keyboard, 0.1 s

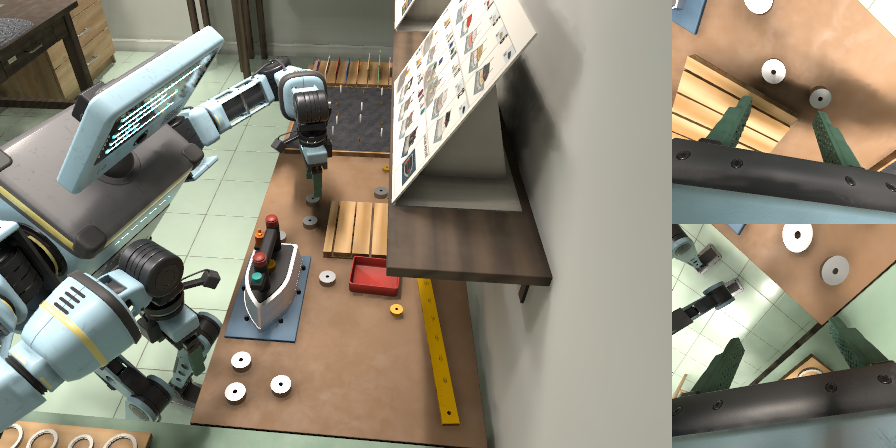R -283 752 545, -1 100 0, 76 1 -65, 97. L -62 746 1038, 0 100 0, -25 0 97, 70. Base. Camera 862, -1 65 76, 100 1 0

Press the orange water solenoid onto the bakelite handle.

esc
